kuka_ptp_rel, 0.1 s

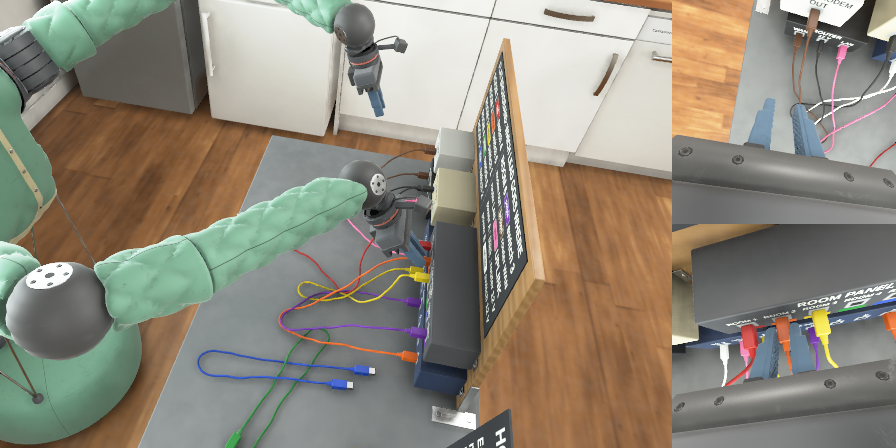R joints 101 17 -103 75 -113 62 -116, 1038 40 141, 64 4 -77, 6 -100 0, 14. L joints 118 56 -112 95 90 -72 42, 888 416 213, 39 2 -92, 6 -100 0, 22. Torso joints 451. Camera 960 -644 902, -9 68 -72, 97 22 8

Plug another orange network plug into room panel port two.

R: PTP_REL {A1 0.03, A2 0.07, A3 0.00, A4 0.15, A5 -0.11, A6 -0.03, A7 0.11}
R: GRIP(29.0)
L: PTP_REL {A1 0.05, A2 0.04, A3 0.01, A4 0.07, A5 -0.02, A6 -0.03, A7 0.04}
